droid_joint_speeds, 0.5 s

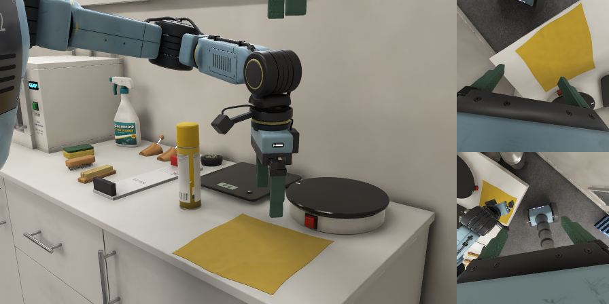R joints 119 4 -92 75 -62 97 -108, 420 37 459, 0 0 -100, 0 -100 0, 110. L joints 77 44 -90 105 77 -87 -115, 431 207 162, -1 5 -100, -5 100 5, 110. Torso joints 443. Camera 325 -475 432, 5 96 -27, 100 -6 -1

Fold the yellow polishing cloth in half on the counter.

[0.00, 0.00, 0.00, 0.00, 0.00, 0.00, 0.00, 0.00, -0.18, -0.22, -0.08, -0.16, -0.18, 0.14, 0.09, 0.63, 0.000]
